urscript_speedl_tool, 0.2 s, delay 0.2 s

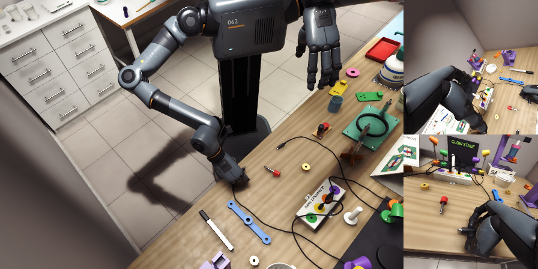R 43 897 472, 31 92 24, 44 8 -89, 1, tips 17 32 107, 25 54 108, 6 45 63, -14 43 56. L 206 449 514, 0 100 0, -12 0 99, 96, tips 17 13 122, 29 -106 123, 6 -107 125, -18 -107 121. Base. Camera 911, -9 80 59, 99 12 0

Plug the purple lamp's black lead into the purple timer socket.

speedl(in_tool([0.000, 0.000, 0.000, 0.00, 0.00, 0.00]), a=5) # right
rq_move(254) # right
set_thumb([0.000, 0.000, 0.000]) # right
set_index([0.000, 0.000, 0.000]) # right
set_middle([0.000, 0.000, 0.000]) # right
set_ring([0.000, 0.000, 0.000]) # right
speedl(in_tool([0.000, 0.000, 0.000, 0.00, 0.00, 0.00]), a=5) # left
rq_move(0) # left
set_thumb([0.000, 0.000, 0.000]) # left
set_index([0.000, 0.000, 0.000]) # left
set_middle([0.000, 0.000, 0.000]) # left
set_ring([0.000, 0.000, 0.000]) # left
set_base([0.000, 0.000, 0.00])
